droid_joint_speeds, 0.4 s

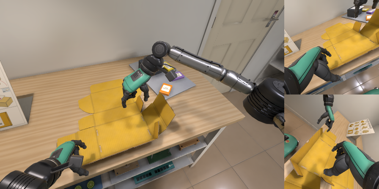R joints 92 30 -79 73 112 -76 -51, 542 -50 180, 0 -4 -100, -3 100 -4, 49, tips 15 3 125, 15 91 125, 6 44 74, -10 40 66, -21 39 59. L joints 8 48 -9 133 45 -75 44, 427 174 91, -1 -34 -94, -100 4 0, 53, tips 15 -1 125, 15 -93 125, 6 -44 74, -10 -40 66, -22 -40 59. Torso joints 284. Base. Camera 183 72 614, 64 -27 -72, -35 -94 3

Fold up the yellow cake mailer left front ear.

[-0.21, 0.03, -0.10, 0.03, -0.08, 0.23, -0.10, 0.49, 0.000, 0.000, 0.000, 0.000, 0.000, 0.000, 0.000, 0.000, 0.000, 0.000, 0.000, 0.000, 0.000, 0.000, 0.000, 0.01, 0.00, 0.00, 0.01, 0.01, -0.01, 0.00, 0.66, 0.003, -0.040, -0.043, 0.000, 0.025, -0.035, 0.000, 0.000, 0.000, 0.000, 0.000, 0.000, 0.000, 0.000, 0.000, -0.003, 0.000, 0.000, 0.000]
